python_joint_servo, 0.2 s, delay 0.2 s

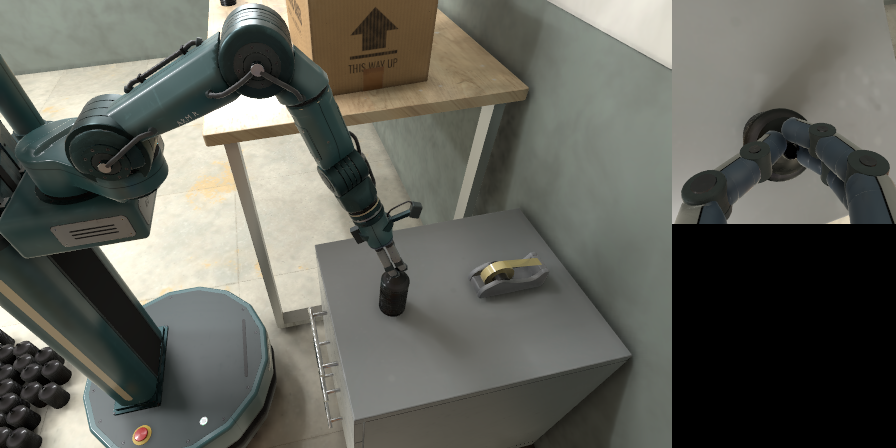R joints 37 -34 56 105 -113 17 -155, 582 -165 133, 40 -28 -87, -18 -96 23, 1, tips 0 -6 123, 10 6 123, -10 14 124. Torso joints 617. Camera 393 -600 739, 11 68 -72, 98 -20 -4
arm.servo_j([0.639, -0.585, 0.984, 1.835, -1.978, 0.290, -2.700])
arm.gripper.move(0.001)
arm.move_thumb(0.000, -0.006, 0.123)
arm.move_index(0.010, 0.006, 0.123)
arm.move_middle(-0.010, 0.014, 0.124)
torso.move(0.617)

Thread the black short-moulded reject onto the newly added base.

arm.servo_j([0.608, -0.545, 0.917, 1.886, -1.941, 0.282, -2.748])
arm.gripper.move(0.016)
arm.move_thumb(0.000, -0.017, 0.123)
arm.move_index(0.010, 0.016, 0.123)
arm.move_middle(-0.010, 0.022, 0.123)
